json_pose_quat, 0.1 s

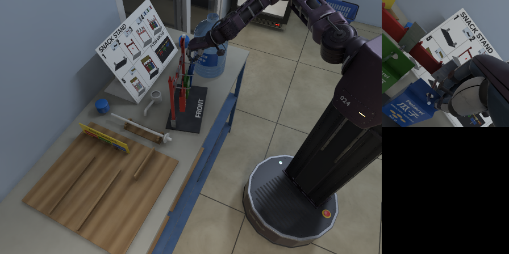R 347 -554 214, 10 -16 -98, 75 -63 18, 0, tips 12 35 105, 20 45 105, 6 44 106, -8 36 47, -18 35 43. Base. Camera 807 175 962, -30 -49 -82, -85 52 0
{"arm": {"position": [0.347, -0.554, 0.214], "rotation": [0.094, 0.903, 0.419, 0.010], "gripper": 0.000, "thumb": [0.012, 0.035, 0.105], "index": [0.020, 0.045, 0.105], "middle": [0.006, 0.044, 0.106], "ring": [-0.008, 0.036, 0.047], "little": [-0.018, 0.035, 0.043]}, "base": [0.000, 0.000, 0.000]}

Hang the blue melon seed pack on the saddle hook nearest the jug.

{"arm": {"position": [0.353, -0.559, 0.214], "rotation": [0.118, 0.901, 0.417, 0.021], "thumb": [0.013, 0.048, 0.100], "index": [0.018, 0.039, 0.102], "middle": [0.005, 0.037, 0.102], "ring": [-0.008, 0.035, 0.047], "little": [-0.018, 0.034, 0.044]}}
